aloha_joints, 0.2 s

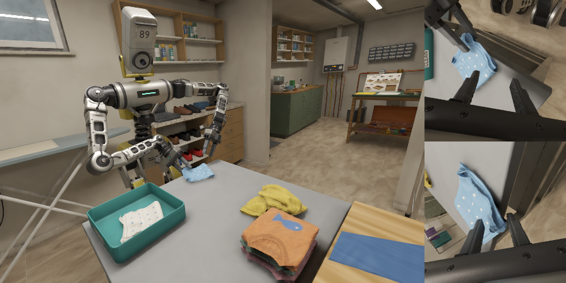R joints 32 20 -98 119 -15 -81 -16, 286 47 15, 63 33 -71, -62 -33 -71, 41. L joints 72 76 -109 125 91 -35 45, 307 184 66, 7 -57 -82, -10 81 -58, 55. Torso joints 421. Base. Camera 1044 -481 460, -69 66 -31, 71 70 -7
[1.260, 1.318, -1.895, 2.180, 1.588, -0.615, 0.781, 0.50, 0.553, 0.355, -1.705, 2.078, -0.254, -1.409, -0.271, 0.37, 0.421, 0.000, 0.000, 0.000]

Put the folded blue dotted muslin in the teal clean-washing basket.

[1.260, 1.318, -1.895, 2.180, 1.588, -0.615, 0.781, 0.50, 0.553, 0.356, -1.705, 2.085, -0.253, -1.415, -0.273, 0.22, 0.421, 0.000, 0.000, 0.000]
